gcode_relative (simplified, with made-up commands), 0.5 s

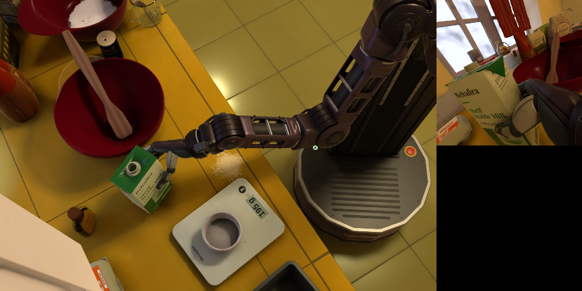R 350 -664 129, 76 -48 -43, -53 -85 -1, 52, tips 12 10 105, 17 74 106, 3 75 105, -11 75 102, -24 76 91. Camera 684 -440 1105, -39 -7 -92, -7 100 -5

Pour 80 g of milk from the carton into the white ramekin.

G91 G1 X1.2 Y0.7 Z6.2 A0.0 B0.0 C0.0 S37.3
